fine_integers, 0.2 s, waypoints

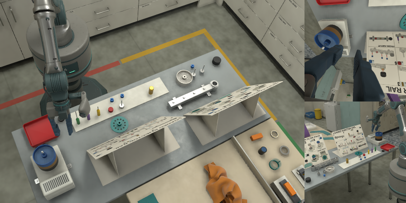R 675 -28 219, 41 -2 -91, 9 100 2, 34. Base. Camera 1268 51 1444, -46 22 -86, 28 96 9
67544,-2846,21875,1323,27175,62,3418,0,0,0

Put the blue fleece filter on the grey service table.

69003,-8492,22875,2108,27020,-290,3418,-27,-2,0
